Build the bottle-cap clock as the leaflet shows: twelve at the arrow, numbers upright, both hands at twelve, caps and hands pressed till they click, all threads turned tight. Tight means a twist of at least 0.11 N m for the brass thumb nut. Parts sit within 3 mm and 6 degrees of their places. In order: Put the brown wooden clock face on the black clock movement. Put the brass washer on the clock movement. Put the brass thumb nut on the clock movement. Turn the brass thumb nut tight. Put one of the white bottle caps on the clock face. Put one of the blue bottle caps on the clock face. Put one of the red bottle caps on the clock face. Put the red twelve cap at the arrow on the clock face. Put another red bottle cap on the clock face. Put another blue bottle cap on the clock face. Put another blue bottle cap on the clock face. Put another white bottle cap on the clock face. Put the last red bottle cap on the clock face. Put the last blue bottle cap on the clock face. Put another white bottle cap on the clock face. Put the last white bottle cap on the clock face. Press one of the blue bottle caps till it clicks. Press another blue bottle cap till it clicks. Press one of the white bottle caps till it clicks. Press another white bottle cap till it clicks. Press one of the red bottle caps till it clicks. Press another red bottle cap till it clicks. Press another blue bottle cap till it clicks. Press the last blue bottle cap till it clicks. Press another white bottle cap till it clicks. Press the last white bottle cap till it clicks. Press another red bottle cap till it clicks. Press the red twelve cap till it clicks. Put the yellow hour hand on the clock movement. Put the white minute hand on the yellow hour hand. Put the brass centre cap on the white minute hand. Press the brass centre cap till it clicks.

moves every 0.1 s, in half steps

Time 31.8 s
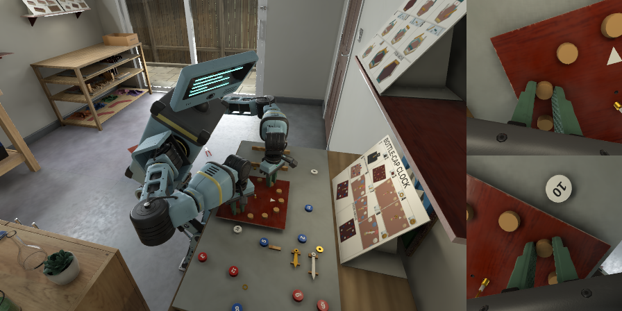C536 R501679407500600500410501457023e446624353 L537678444500600500430500428022e537624521

R498504500500500502510 L500504500500500500524
hold
hold
R502502500
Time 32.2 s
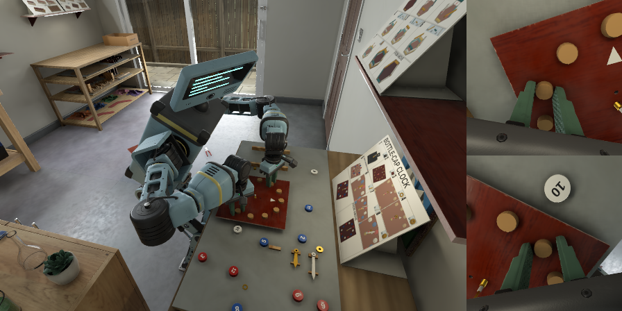C536 R500679407500600500410500457032e446624353 L537678444500600500430500428032e537624521

hold
hold
hold
hold
R500492500 L500486500
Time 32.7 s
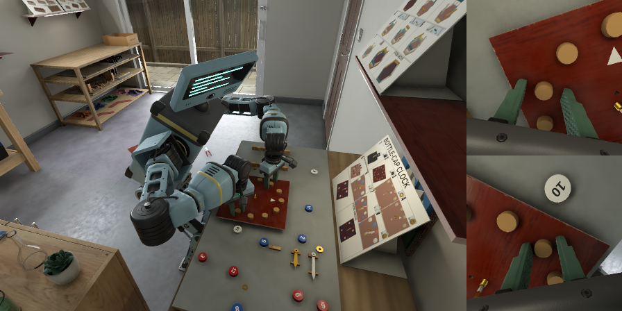C536 R501679407500600500410500457032e446624353 L537678444500600500430500428046e537625521

R500472498 L500462500
R503462476 L504430503500492500500
R506464440 L509398509500480500500e489442505
R506476408 L522384519500460500500e488432513
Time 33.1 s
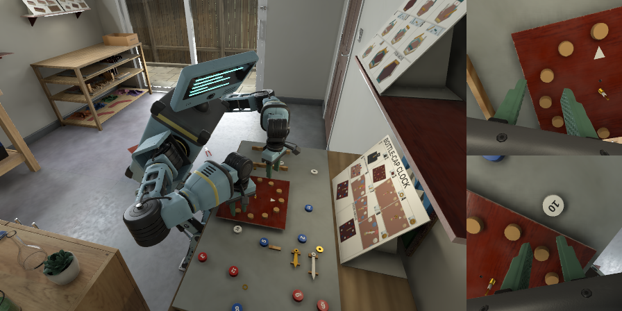C536 R501672399500600500410500457033e442624352 L539660446501600500438500421046e536617522

R509484388 L532384533502436500500
R510490382 L541400544502418500500
R510496380 L548420549500406500500
R510500378 L550440551500402500500e499462538
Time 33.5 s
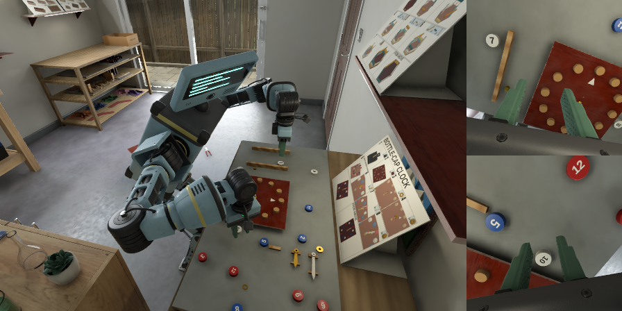C536 R503670373500600501410500457033e432629351 L548640455500600500497500400046e534605528

R510504376500500500500 L550456551500400500500e499466538
R508508376 L550468551500398498500e501476536
R508512380 L552480551502398498500e501484536
R510516398 L550488551502400500500e504488533
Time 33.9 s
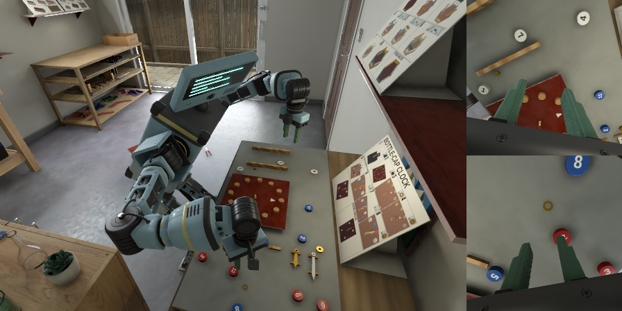C536 R505671347500600501410500457033e429631351 L559634467500600500567500426046e534600536

R508522428 L548498551500402500500e505490537
R503518460 L541508544500416498500
R502508484 L530516532500440498500
L518516519500464500500
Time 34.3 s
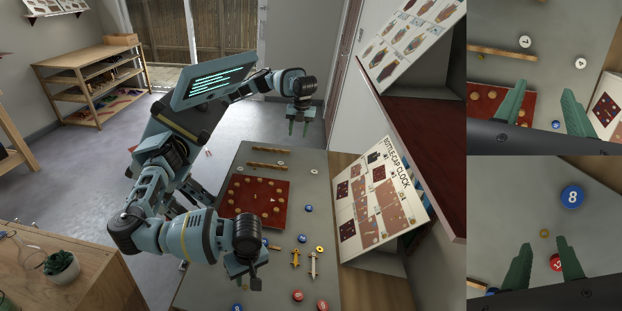C536 R506674339500600500410500457033e431631351 L566636475500600500596500472046e536599543

hold
hold
hold
hold
hold
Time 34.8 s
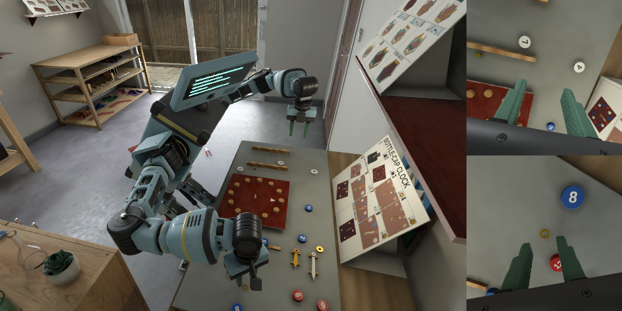C536 R506674339500600500410500457033e431631351 L567636475500600500597500475046e536599543

R502500502
hold
hold
hold
R498514500 L493518505
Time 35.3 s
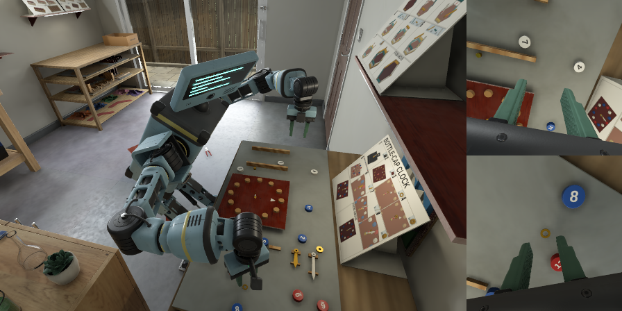C536 R506674340500600500410500457033e431631351 L567636475500600500597500475046e536599543

R498530498 L487540510500504500500
R498540498 L480566517500512500500
R498540500 L473584523500522500500
R498534500 L470594528500530500500e518536547
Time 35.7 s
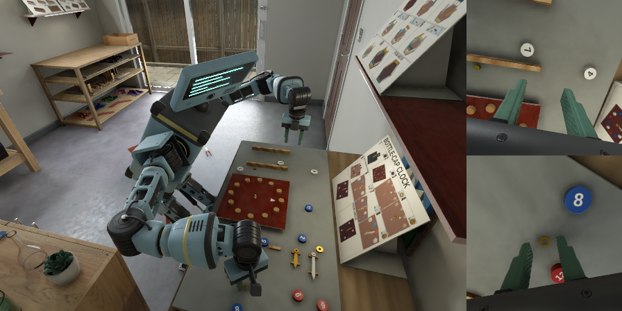C536 R506682339500600500410500457033e430633351 L563649479500600500594499466046e540605551

R500524500 L468598528500534502500e514536546
R500512500 L468596526500536502500
L473590523500536500500
L480572515500528500500
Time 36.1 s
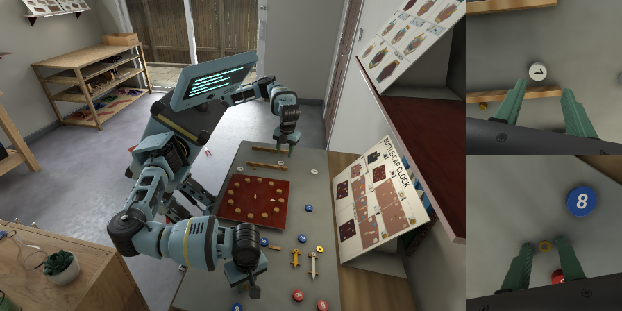C536 R506684339501600500410501457032e429633351 L556670484501600500582499442046e543614560

L489548509500516500500
L496522503
L500506500502502502500
hold
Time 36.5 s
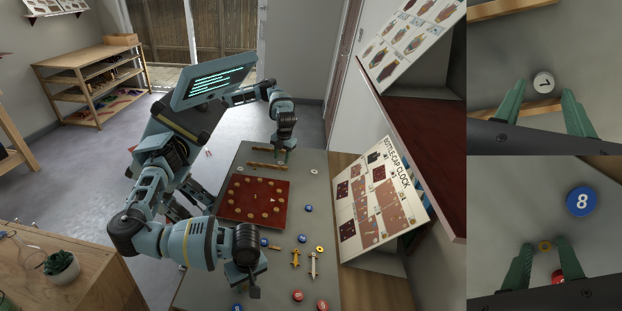C536 R506684339501600500410501457032e429633351 L555676485500600500577500436046e544617561

L500500498500500500500
hold
hold
R498508500500500502477
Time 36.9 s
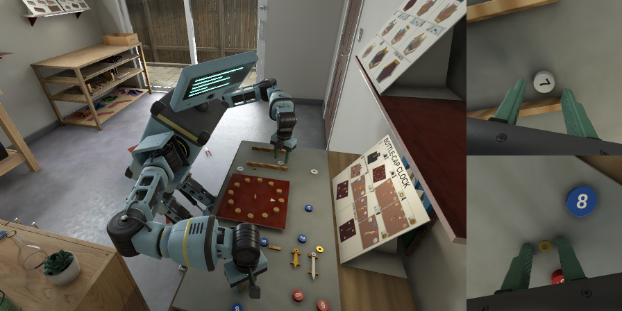C536 R506684339501600500410501457032e429633351 L555676485500600500577500436046e544617561

hold
hold
hold
L500502500
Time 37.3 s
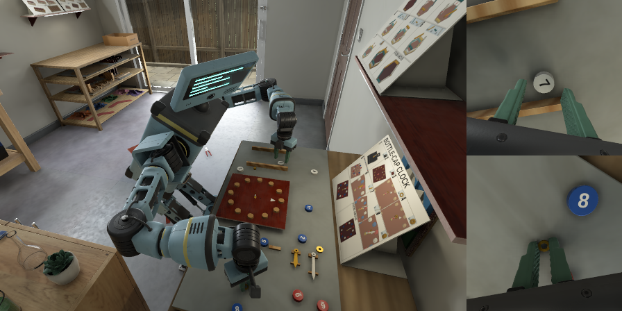C536 R506684340501600500410501457014e429633351 L555676485500600500577500436046e544617561

R498506498500500502495 L500516500
R498502500 L502530502
R498484500e502492502 L500532500
R499462504e504488503 L500526500
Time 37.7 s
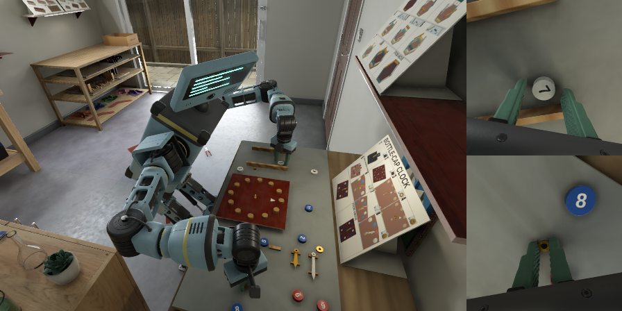C536 R505683339500600500410500457014e429633351 L555681486500600500577500436046e544620561

R506444527e510484503 L498514500
R509440556
R513448584
R516462605
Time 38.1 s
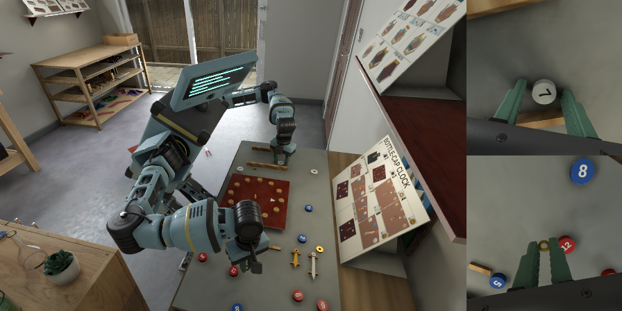C536 R507671350500600500410500457014e431630351 L555683486500600500577500436046e544621561

R519474614
R519480616e536472505
R517486617e542470506
R517488617e551470509
